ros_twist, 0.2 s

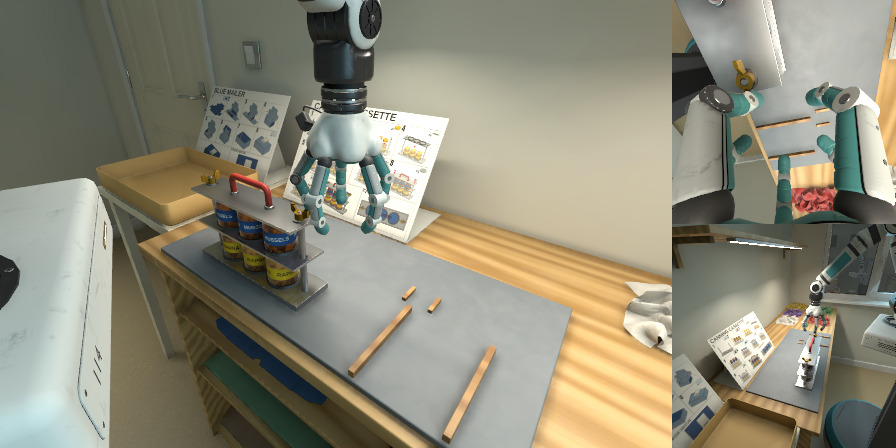R 465 155 1017, 0 0 -100, 70 -71 0, 88, tips 0 -50 146, 50 -16 147, 31 43 147, -31 43 146, -50 -16 147. Base. Camera 227 -247 1252, 43 76 -48, 87 -49 -1

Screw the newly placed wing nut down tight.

twist: {linear: {x: -0.066, y: -0.007, z: 0.000}, angular: {x: 0.00, y: 0.00, z: 0.00}}
gripper: {position: 0.088}
thumb: {thumb_x: 0.000, thumb_y: 0.000, thumb_z: 0.000}
index: {index_x: 0.000, index_y: 0.000, index_z: 0.000}
middle: {middle_x: 0.000, middle_y: 0.000, middle_z: 0.000}
ring: {ring_x: 0.000, ring_y: 0.000, ring_z: 0.000}
little: {little_x: 0.000, little_y: 0.000, little_z: 0.000}
cmd_vel: {linear: {x: 0.000, y: 0.000}, angular: {z: 0.00}}
